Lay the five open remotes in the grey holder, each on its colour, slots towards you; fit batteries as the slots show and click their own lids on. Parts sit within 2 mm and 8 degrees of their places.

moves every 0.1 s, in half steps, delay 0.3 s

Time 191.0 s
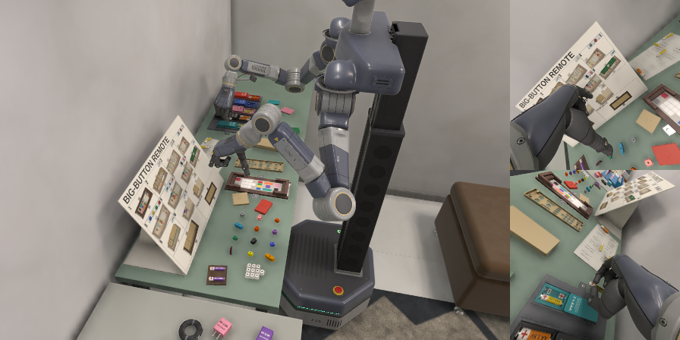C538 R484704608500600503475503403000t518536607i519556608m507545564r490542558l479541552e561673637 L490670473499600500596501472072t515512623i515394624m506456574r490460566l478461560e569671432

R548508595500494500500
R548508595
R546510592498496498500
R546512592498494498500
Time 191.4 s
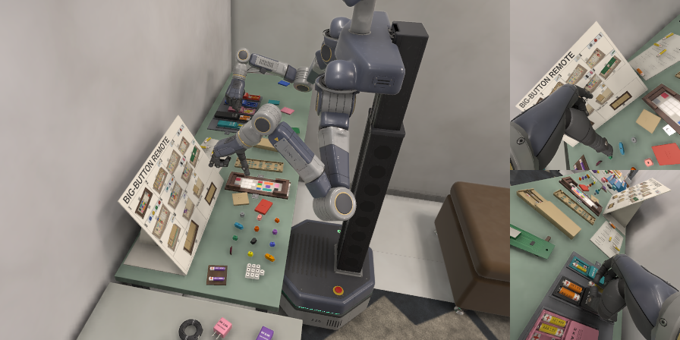C538 R494705630499600502478501402000t518536607i519556608m507545564r490542558l479541552e571673643 L490670473499600500596501472072t515512623i515394624m506456574r490460566l478461560e569671432

R545516586500496500500
R541522575500496500500
R529526551
R517528523e479476515
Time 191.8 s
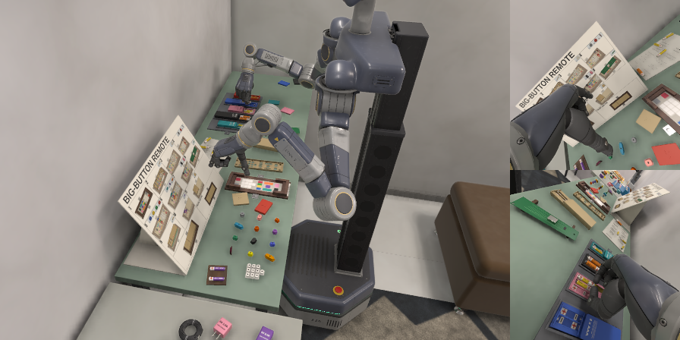C538 R503708648499600500480500402000t518536607i519556608m507545564r490542558l479541552e577671646 L490670473499600500596501472072t515512623i515394624m506456574r490460566l478461560e569671432

R510522504
hold
hold
hold
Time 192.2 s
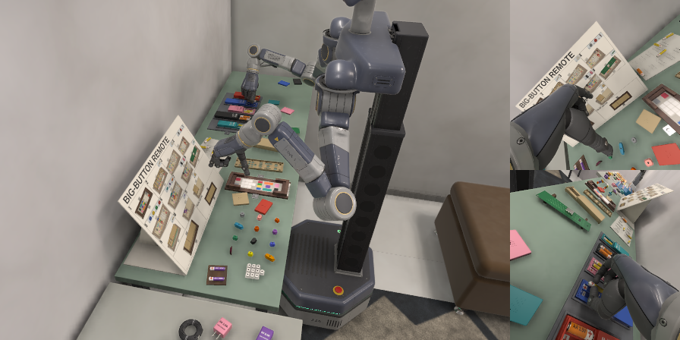C538 R507713656499600500482500402000t518536607i519556608m507545564r490542558l479541552e579670648 L490670473499600500596501472072t515512623i515394624m506456574r490460566l478461560e569671432

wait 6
R505500497
hold
hold
R501506494498502498500
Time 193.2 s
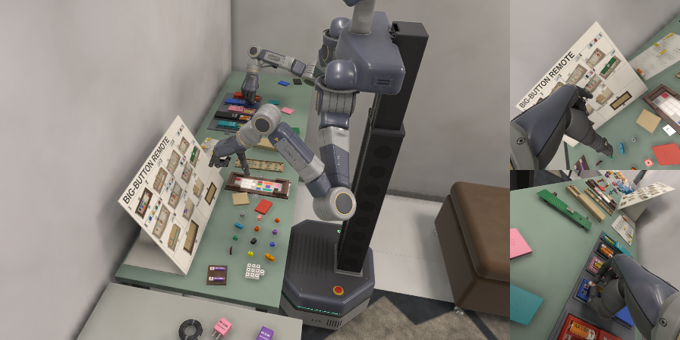C538 R507714656499600500482500402000t518536607i519556608m507545564r490542558l479541552e579670648 L490670473499600500596501472072t515512623i515394624m506456574r490460566l478461560e569671432

R501514496499502494500
R503514496
R503510494500500498500t500504498i500497499
Rt500501499i500499499
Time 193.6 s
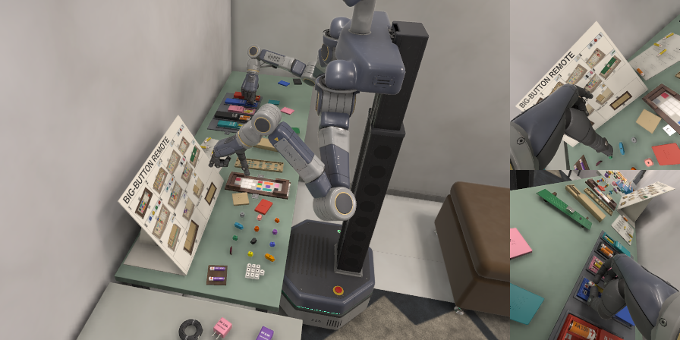C538 R506715656500600500481500402000t518536607i519556608m507545564r490542558l479541552e578670648 L490670473499600500596501472072t515512623i515394624m506456574r490460566l478461560e569671432

R505504495t500499500i500501500
Rt500498500i500502500
Rt500496501i500504500
Rt500497500m500500501
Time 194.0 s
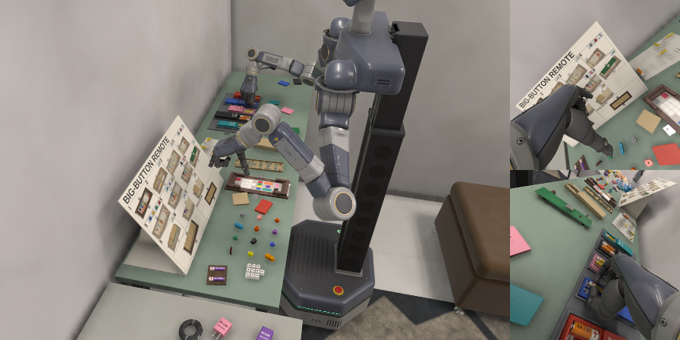C538 R506717656502600500481500402000t518535606i519556608m507545564r490542558l479541552e577670648 L490670473499600500596501472072t515512623i515394624m506456574r490460566l478461560e569671432

Rt500499500i499503500m500499505r500499504l500499503
Rm500500506l500499504
Rm500500506l500499503
Rm500500505r500500502l500500502
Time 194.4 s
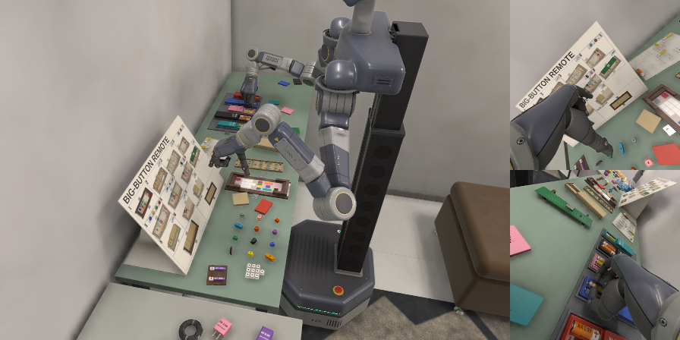C538 R506717657502600500480500402005t517532607i519560608m507545564r490542558l479541553e577670648 L490670473499600500596501472072t515512623i515394624m506456574r490460566l478461560e569671432

R505498495m500499504r500500502l500500502
R503494494
R503492494r500500502l500500502
R499492494500498502500m499500501r500500502
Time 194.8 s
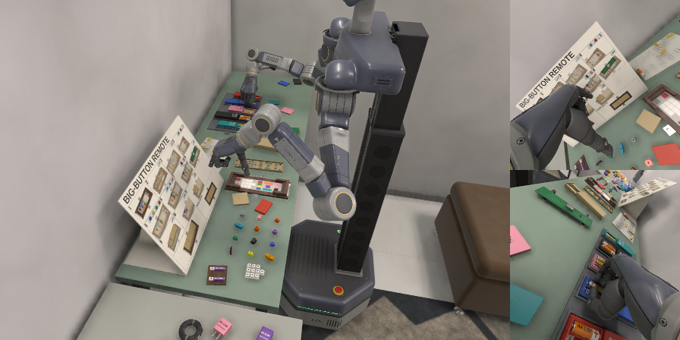C538 R506717656502600500481500402005t517533607i518561608m507544572r490541562l478540556e577670648 L490670473499600500596501472072t515512623i515394624m506456574r490460566l478461560e569671432

R497492495501498504500t500503500i500496500r500499503l501499502
R499494496t500505500i501495500
R503498494500498502500i501495500
Ri501494500
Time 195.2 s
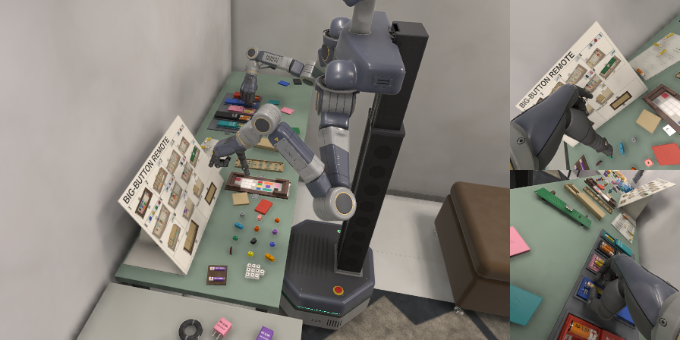C538 R505715656501600500481500402004t517533607i518561608m506543574r490541565l478540559e577669648 L490670473499600500596501472072t515512623i515394624m506456574r490460566l478461560e569671432

R505502495500500500500i500495500
Rt500501500i500495500
R505504495t500502500i500497499
R505512495t500504500
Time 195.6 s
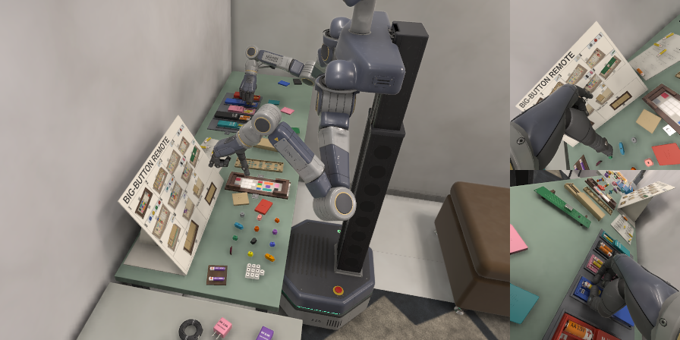C538 R505715656500600500482500402000t518538607i519555609m506543574r490540566l479539560e577669648 L490670473499600500596501472072t515512623i515394624m506456574r490460566l478461560e569671432

R505520495t500505500
R505524495t500499500
R505524495t501500499i501496498m500500499r500500499l500500499
R505524497t500501499i501494497m500500497r500500497l500500497
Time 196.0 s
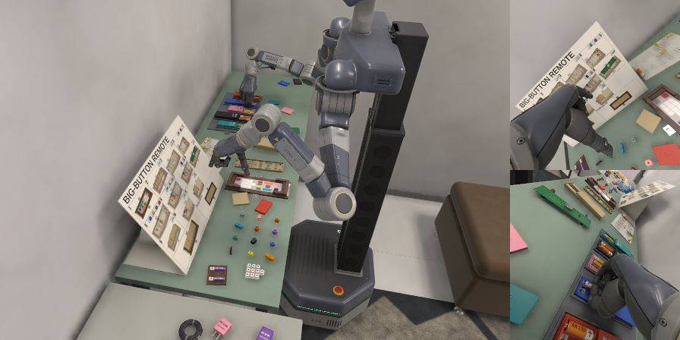C538 R505716656500600500482500402000t518540606i519552608m506543574r490540566l479539560e577670648 L490670473499600500596501472072t515512623i515394624m506456574r490460566l478461560e569671432

Rl501500497
Rt500502501m500500497r500500497
Ri501495499m500500497r500500497l501501497
hold
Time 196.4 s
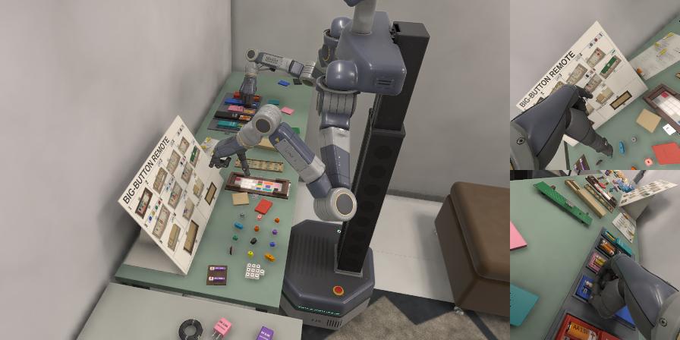C538 R504718656499600500482500402000t518540603i519552607m506543572r490540564l479539558e576670647 L490670473499600500596501472072t515512623i515394624m506456574r490460566l478461560e568671432

Rm500500497r500500497
Rm500500497r500500497l500500498
hold
Rm500500497r500501498l500501498
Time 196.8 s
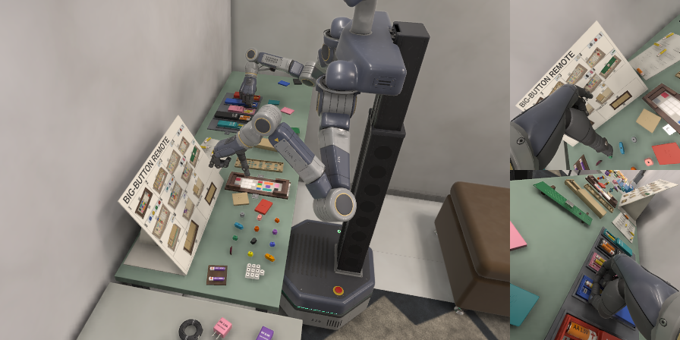C538 R504718656499600500482500402000t518541603i520553606m506543569r490540561l479540555e576670647 L490670473499600500596501472072t515512623i515394624m506456574r490460566l478461560e568671432

hold
hold
Rm500501499r499501499
hold
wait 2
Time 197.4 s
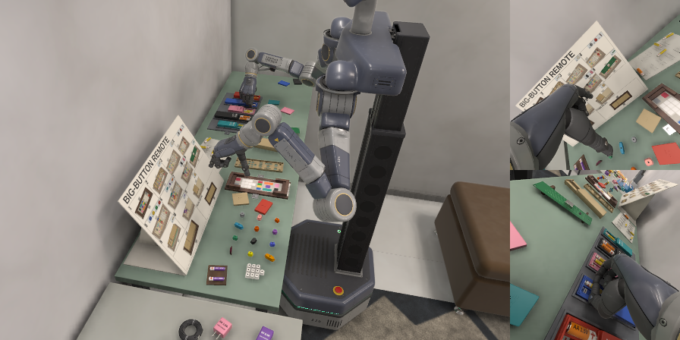C538 R504718656499600500482500402000t518541603i520553606m506544564r490541558l479541552e576670647 L490670473499600500596501472072t515512623i515394624m506456574r490460566l478461560e568671432

hold
hold
hold
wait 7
R507506497m500500501r500501500 L501508508t500494502i500511502
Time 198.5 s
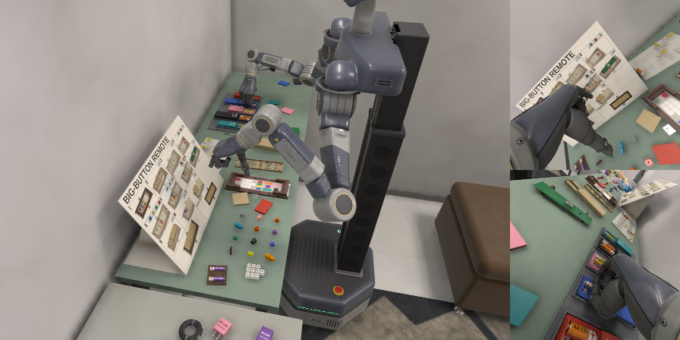C538 R504718656499600500482500402000t518541603i520553606m506544564r490541558l479541552e576670647 L490670473499600500596501472072t515512623i515394624m506456574r490460566l478461560e568671432

R507492497t500499502i500499500m500500503r500500502l500500502 L501512520t500488501i500517498
R505480497t500495502i499506500m500500506r500499506l501499505 L503516533500498500500i500516497
R505464495t500493502i499509500m500500506r500499505l500499504 L504520541500498498500t500489500i500513489
R505450493i499508501m500500503 L503524549500498498500t500491495i501512484
R505446493i499504501m500500502r500500502l500500502 L501528557500496498500t500489489i501511487e418492507
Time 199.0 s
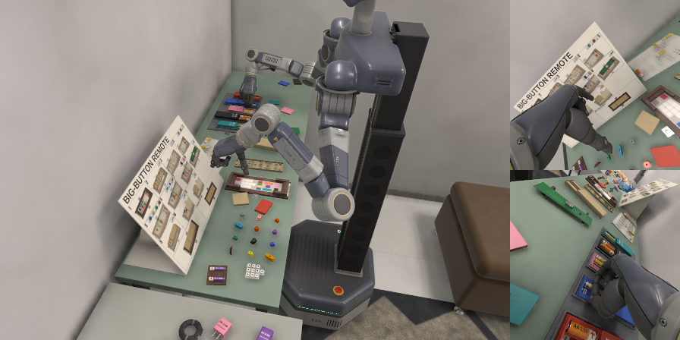C538 R505716657500600500482500402000t518539605i519553607m506544567r490541560l479540554e577670648 L489671478499600500596501473053t515502625i516411623m506456574r490460566l478461560e567672433

R503454494m500500502r500500502 L502530565500496498500t501488483i501510493e411490511
R503468496r500500502 L502528567500498498500t501490486i501510499
R503484496m500500502r500500502l500500501 L500530567500498498500t501489492i501512500
Rm500500502 L498532566500496498500t500490497i501511500
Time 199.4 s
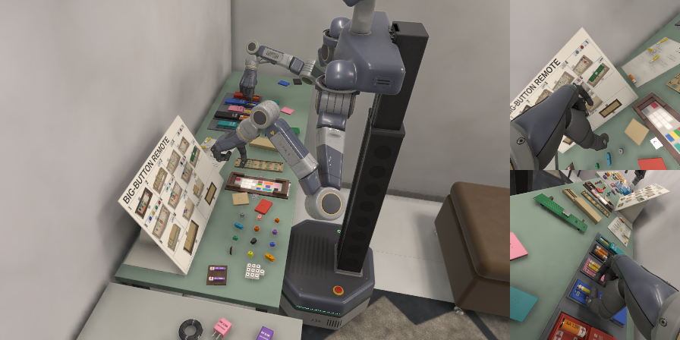C538 R505706656500600500482500402004t518533607i518560608m506544571r490540564l478540557e576667650 L489676490501600499597499475035t516490618i516424608m506456574r490460566l478461560e559673435

L496534564500498498500t501488499i501505500
Rl501499501 L494536562500500498500i501504500e406492544
Rm500500501e476478510 L490540561501500496500t501494500i500502500e410492547
R505500495 L487540561t500498500i500503499e417494554
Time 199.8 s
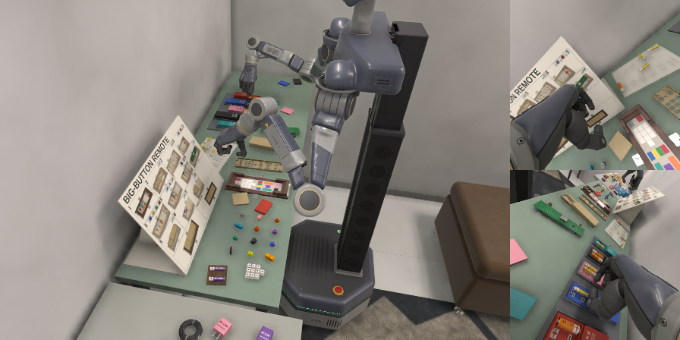C538 R504703657500600500482500402004t518533607i518561608m506544573r490540566l478540559e576667650 L488682508502600499597498477014t517476607i518437608m506456574r490460566l478461560e547675441

L483540558500500498500t500497498i501508496m500500498r500499498l501499498e422494559
L479540557t500498500i500500499m500501500r501500500l501500500e424492561
L475538557500498498500t500497499i500502499m500501500
L471536556t500499501i499496502m500500501l500500501
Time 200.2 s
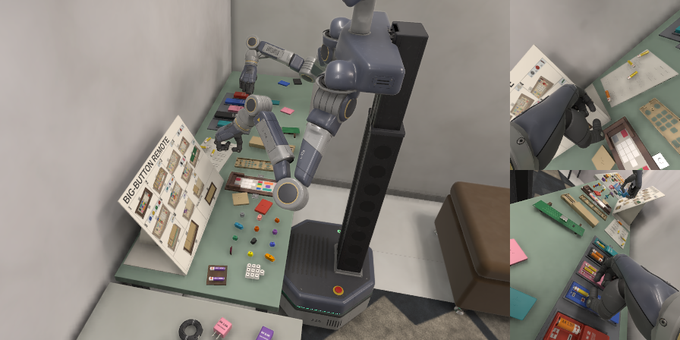C538 R505703657500600500482500402004t518533607i518561608m506544574r490540566l479539560e577666651 L485690523505600499597495477006t517470606i518441607m506456574r490460565l478461559e536675448

L469534556r500500501
L465532555500500500500
L465530555500498498500
L463530553e438472573
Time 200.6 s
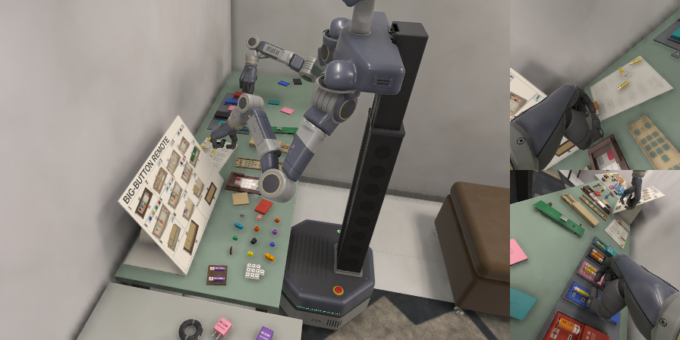C538 R505703657500600500482500402004t518533607i518561608m506544574r490540566l479539560e577666651 L479697536506600498597494478003t517467606i518441607m506457574r491460566l479461559e527675458

L464532549500498500500
L467532543500498500500
L480538527
L492540511
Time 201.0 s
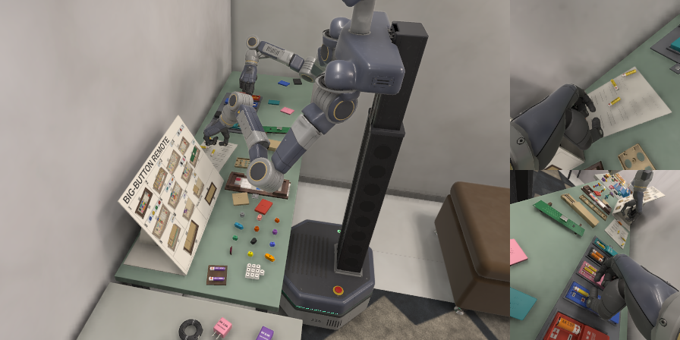C538 R505703657500600500482500402004t518533607i518561608m506544574r490540566l479539560e577666651 L471703549508600498598492479004t517467606i518439608m506457574r491460566l479461560e519672469

L500536500
L503526494
L503514492
hold
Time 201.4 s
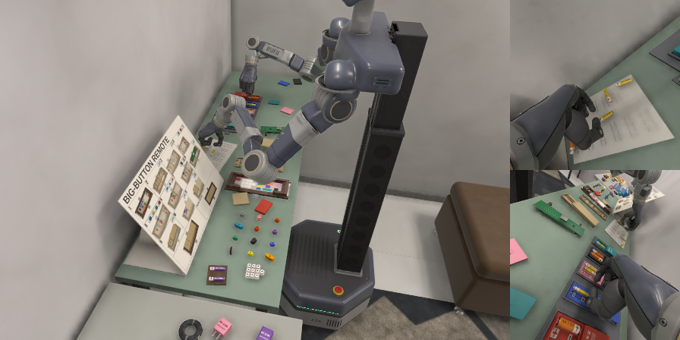C538 R505703657500600500482500402004t518533607i518561608m506544574r490540566l479539560e577666651 L467711555508600498598492480004t517467606i518439608m506457574r491460566l479461560e518673473

hold
hold
L504516499
L504528501500500498500
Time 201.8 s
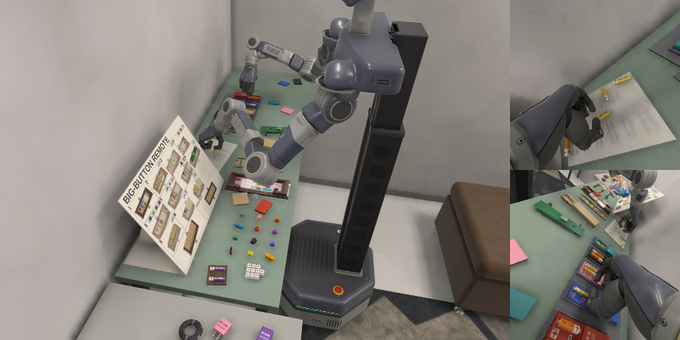C538 R505703657500600500482500402004t518533607i518561608m506544574r490540566l479539560e577666651 L467713555508600498598492480004t517467606i518439608m506457574r491460566l479461560e519674473

L504530499
L503524494t500496500i500504500
L503518494t500495500i500505500
Li501505500e478484527
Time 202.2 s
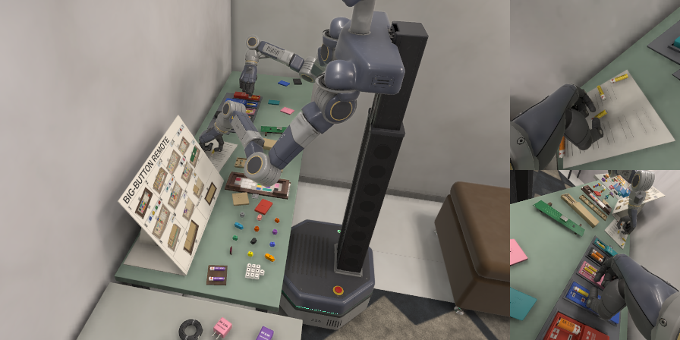C538 R505703657500600500482500402004t518533607i518561608m506544574r490540566l479539560e577666651 L467718556509600498598491480004t517467606i518439608m506457574r491460566l479461560e520675474

Li501505500
L503502494t500502499i500501499
Lt500499498i500503498m500500498r500500498l500500499
Lm500500497r500500497l501500497
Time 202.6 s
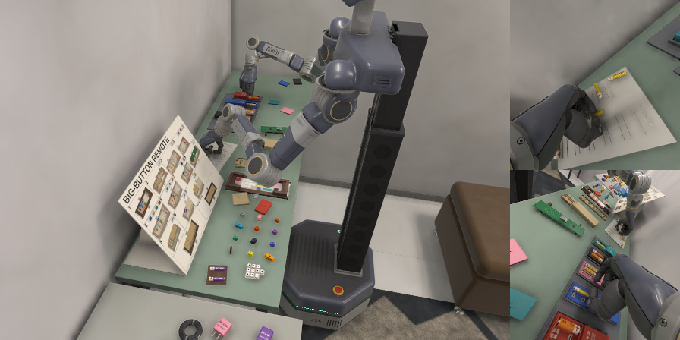C538 R505703657500600500482500402004t518533607i518561608m506544574r490540566l479539560e577666651 L467719556508600498598491480000t517464607i519443609m506457574r491460566l479461560e520675473

Lt501496498i501504498m500500497
Lm500500497r500500497
Lm500500497r500500497l500500498
L503500494m500500497l500500498
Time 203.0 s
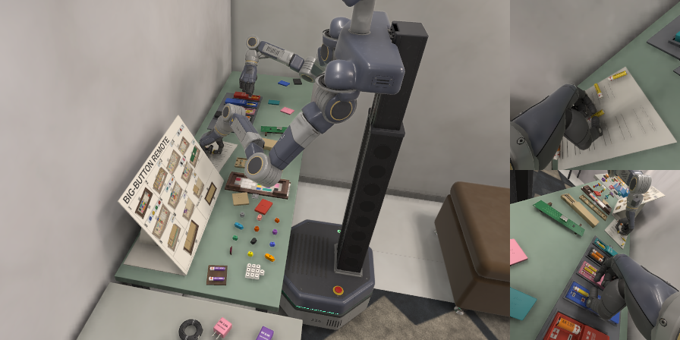C538 R505703657500600500482500402004t518533607i518561608m506544574r490540566l479539560e577666651 L467720556508600498598491480000t517465606i519444608m506457571r491460564l479461557e520675473

L503496494m500500497r499500497l500500498
L503482494m500500497l500499498
L503470496
L508458503500506502500m500499498r500499498l500499498
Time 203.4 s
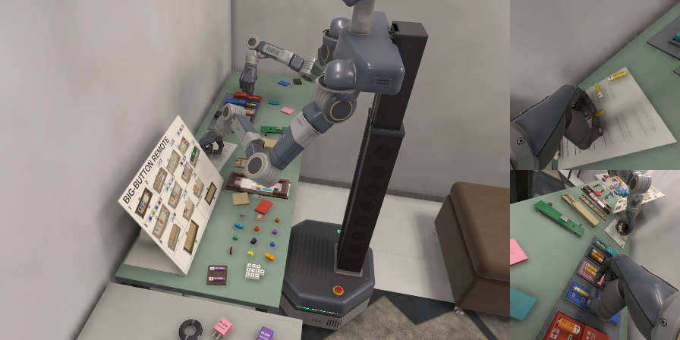C538 R505703657500600500482500402004t518533607i518561608m506544574r490540566l479539560e577666651 L467719556508600498598491480000t518465606i519444608m506457568r491460561l479461555e520675473

L513452510500512502500
L519462521501522504500e465470529
L522478530503532505500r500498499l500499499
L523488532503536507500
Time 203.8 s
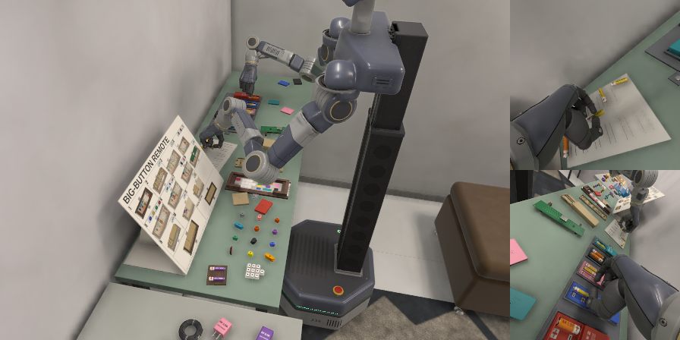C538 R505703657500600500482500402004t518533607i518561608m506544574r490540566l479539560e577666651 L468710558507600498597493476000t518465606i519444608m506456565r490459558l478460553e518672474

L525490534503536507500
L527494535503536505500
L527496535503536505500
L527496535503536505500e475478533
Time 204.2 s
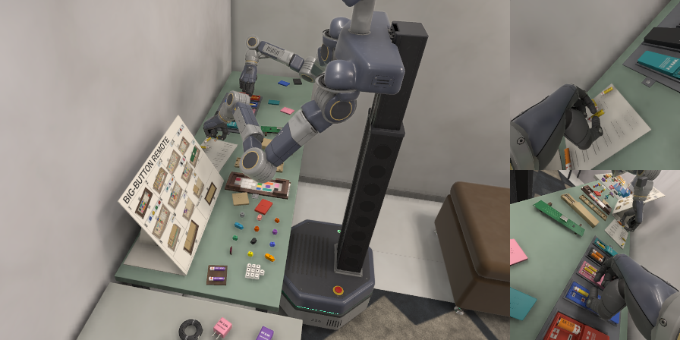C538 R505703657500600500482500402004t518533607i518561608m506544574r490540566l479539560e577666651 L472705566502600499588497452000t518465606i519444608m506455565r490458557l478459552e516670474

L527498535505536505500e475478533
L525500534505536505500e476480535
L525500534505536505500e478482537
L525502534506536503500e478482539
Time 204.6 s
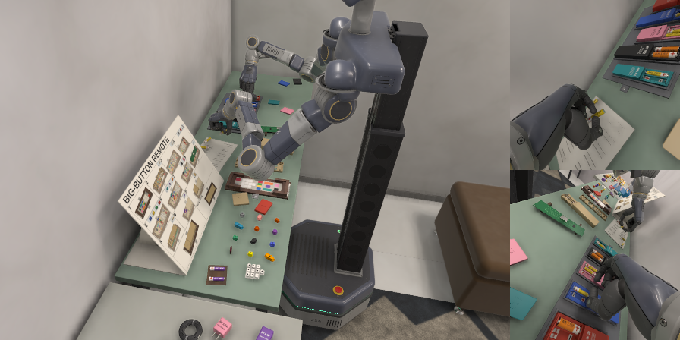C538 R505703657500600500482500402004t518533607i518561608m506544574r490540566l479539560e577666651 L478704575499600502571502429000t518465606i519444608m506455565r490458557l478459552e514669474

L525504534506536503500e477480541
L525504534508536503500e477480543
L525504534508534503500
L527506535508534503500
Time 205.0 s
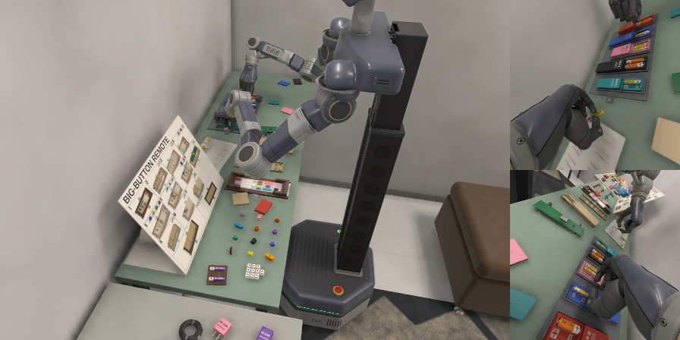C538 R505703657500600500482500402004t518533607i518561608m506544574r490540566l479539560e577666651 L483704584497600506548507413000t518465606i519444608m506455565r490458557l478459552e512667476

L527506535506536501500
L525508534506536501500
L523510532508536501500
L525514532508536501500
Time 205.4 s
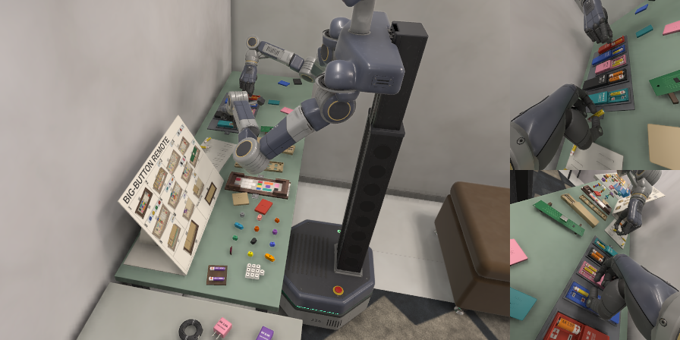C538 R505703657500600500482500402004t518533607i518561608m506544574r490540566l479539560e577666651 L488705594498599512520513403000t518465606i519444608m506455565r490458557l478459552e510665480

L526516530508536501500
L522518526506532499500
L519522521504528499500
L514526512504516501500
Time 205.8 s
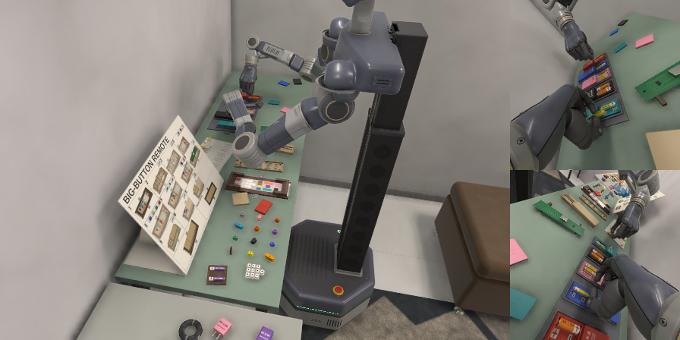C538 R505703657500600500482500402004t518533607i518561608m506544574r490540566l479539560e577666651 L493708602502598518493518402000t518465606i519444608m506455565r490458557l478459552e509665487

L510528502
L505520495
hold
hold
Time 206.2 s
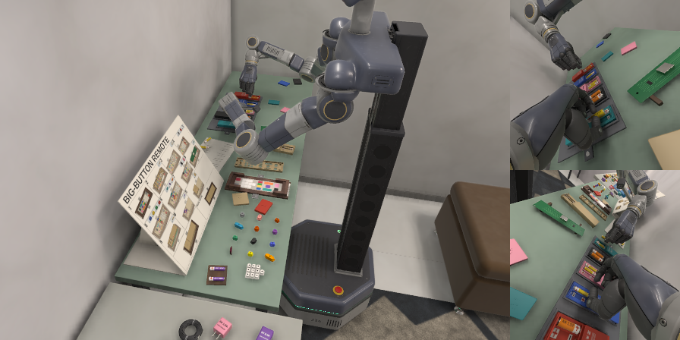C538 R505703657500600500482500402004t518533607i518561608m506544574r490540566l479539560e577666651 L495713605504598520483520404000t518465606i519444608m506455565r490458557l478459552e511667492

L505500495
L505502495
L503508496498500500500
L503514496
L503512494e495486544
L503510494500500498500t500497499i500503499
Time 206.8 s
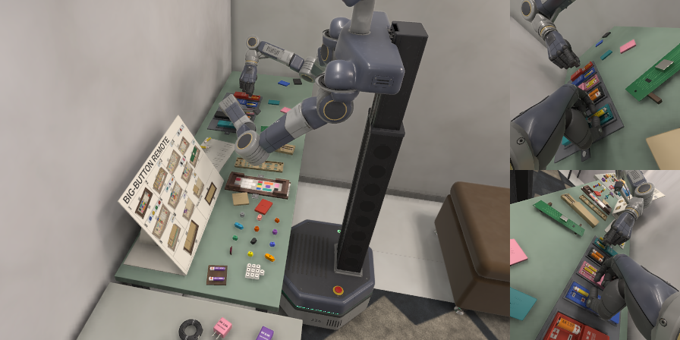C538 R505703657500600500482500402004t518533607i518561608m506544574r490540566l479539560e577666651 L495714605504598520484520403000t518465606i519444608m506455565r490458557l478459552e511667493

Lt500499500i500501500
L503504492t500501500i500499500
L503502492t500502500i500498500
Lt500504501i500497500
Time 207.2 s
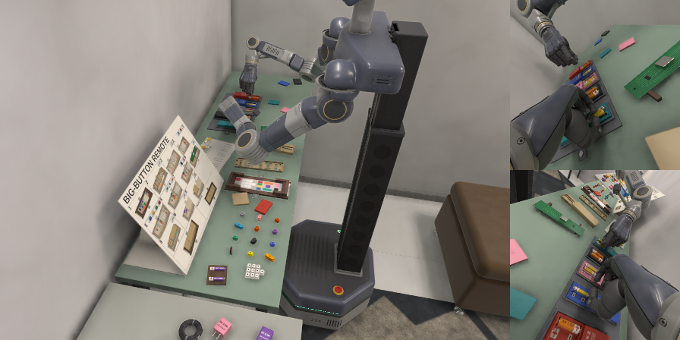C538 R505703657500600500482500402004t518533607i518561608m506544574r490540566l479539560e577666651 L495716606505598519484520403000t518465606i519444608m506456565r490458557l478459552e512667493

Lt500502500
Li500497500m500501504r500500502l501502502
Li499498500m500500506r500503504l501502503
Lm500500506r500502506l500501503
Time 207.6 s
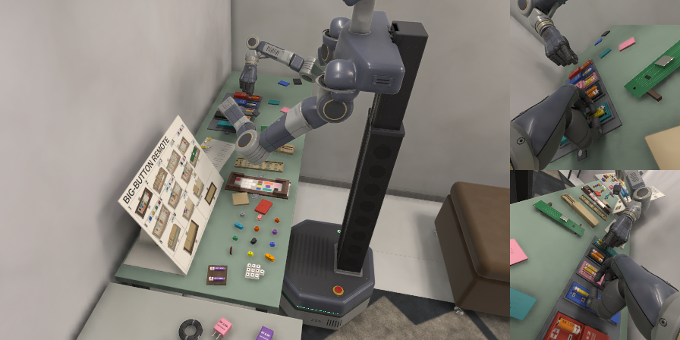C538 R505703657500600500482500402004t518533607i518561608m506544574r490540566l479539560e577666651 L495717606505598519484520403004t518467607i519442608m506456565r490458557l478459552e512667493

Lm500500505r500500504l500501505
L505500495498500502500r500500504
L503496494495500503500m500500502l501500504
L503492494490500502500m500500502r500500502
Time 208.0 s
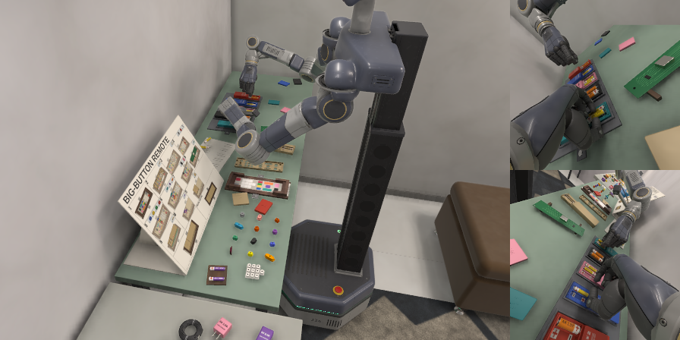C538 R505703657500600500482500402004t518533607i518561608m506544574r490540566l479539560e577666651 L495717606505598519484520403005t518467606i518439608m506456571r490460562l478460555e512667493

L505490497479502505500r500500502l500500501
L506492499470502508500t500496500i501505500
L505494497477500507500t500495500
L503496496i501505500
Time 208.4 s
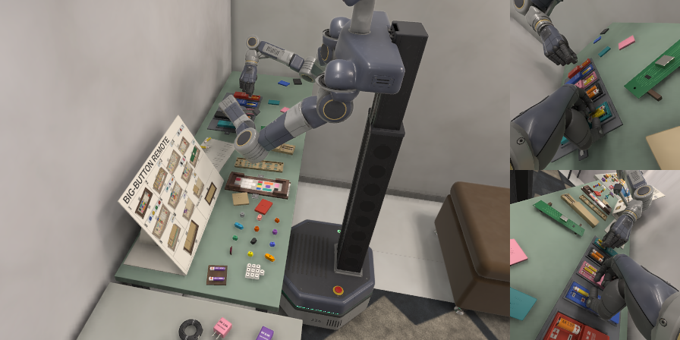C538 R505703657500600500482500402004t518533607i518561608m506544574r490540566l479539560e577666651 L495716605504599513483514402004t518467606i518439608m506456574r490460565l479461559e509663496

L503500494498500502500i501505499
L503502492i500505499
Lt500499500i500504500
L503506494t500498500
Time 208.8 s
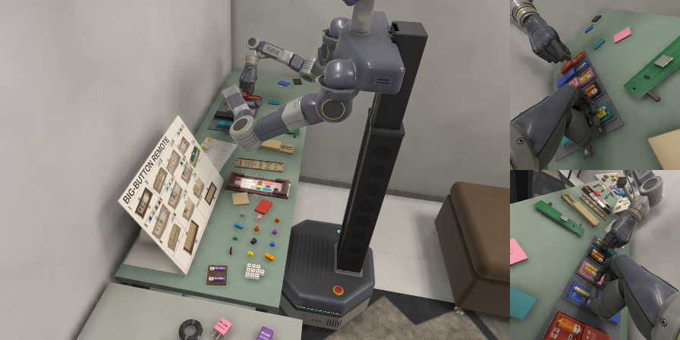C538 R505703657500600500482500402004t518533607i518561608m506544574r490540566l479539560e577666651 L495715606500600500482500402000t518463606i519444608m506456574r490460566l478461559e507659500

L503514494t500496500
L505522495t500496500
L505526493t500496500
L504526490t500500499i500502499r500500499
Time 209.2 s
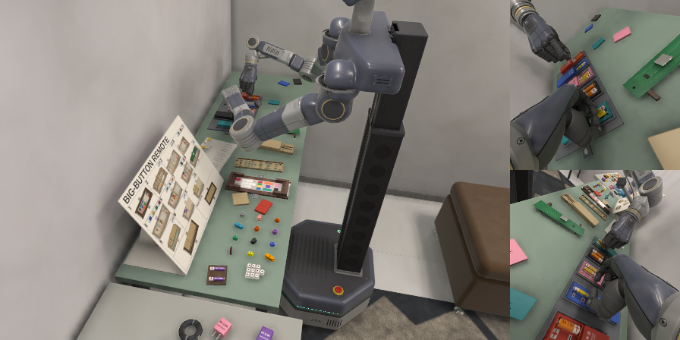C538 R505703657500600500482500402004t518533607i518561608m506544574r490540566l479539560e577666651 L495715606500600500482500402000t518462606i519448608m506456574r490460566l478461559e507659500

L504526490t501498499i501504499m500500497r500500497l501499498
hold
Lm500500497r500500497l501500497
Lt500497500i500503500m500500497r500500497l500500498
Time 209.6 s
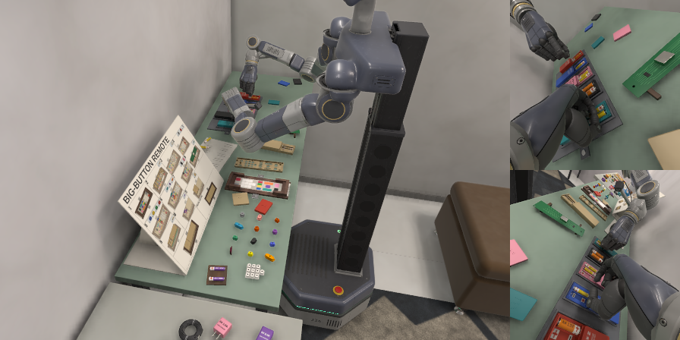C538 R505703656500600500482500402004t518533607i518561608m506544574r490540566l479539560e577666651 L495717606500600501483501402000t517460605i519449606m506456574r490460566l478461559e508660501

R503500494 Lm500500497l500500498
Lm500500497r500500497l500500498
L505520491m500500498l500500498
L504510490t500499501i499499501m500501500r499500500l501500500
R501500494 L504496490t500503502i499494502m500501503r500500503l500500502e498482540
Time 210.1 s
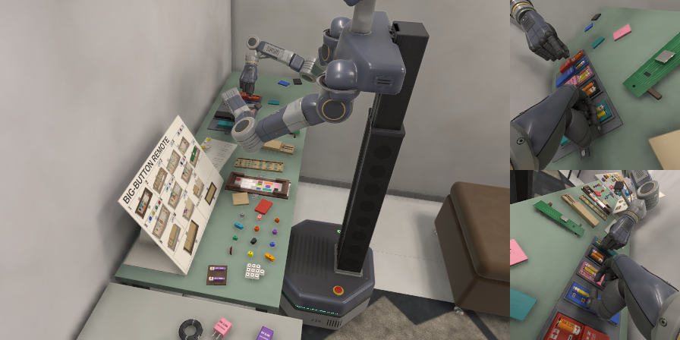C538 R505703656500600500482500402004t518533607i518561608m506544574r490540566l479539560e577666651 L495717606500600501483501402000t518461604i520450605m507456569r490460561l479460555e508660501

R495498479 L504478490t500506502i498490502m500502504r500500504l500502503
R486498461 L505458491t500506502r500501503l500501503
R477498442500502500500 L506444473500494500500m500500502r500500502
R469498426 L506440450500486500500t500502500i500498500m500499502r500500502
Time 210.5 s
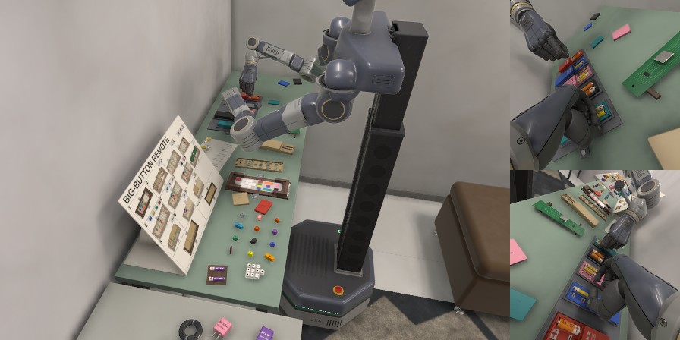C538 R504703655500600500482500402004t518533607i518561608m506544574r490540566l479539560e576666650 L495716606500600500482500402000t517463606i519445607m507458571r490460563l479461556e506658500

R463500413 L506454422500476500500l500500501e488486458
R458502408500502500500 L507472400498468500500l500500501e496494437
R456504406 L509482392498466500500m500499501e507504430
R458504406 L511488390500466500500e517510432
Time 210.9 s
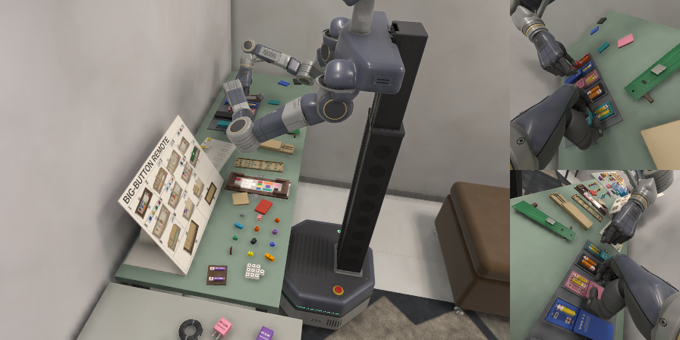C538 R496703641500600500481500402004t518533607i518561608m506544574r490540566l479539560e572669646 L496704596500600500493500400003t517467606i518439608m507457573r490460565l479461558e504656488

R458504408498502500500 L509494388500464500500e525512433
R458504408 L509496388498464500500
R458504408500502502500 L509498388498466500500
R458504408500502502500e443482477 L509500388498466498500
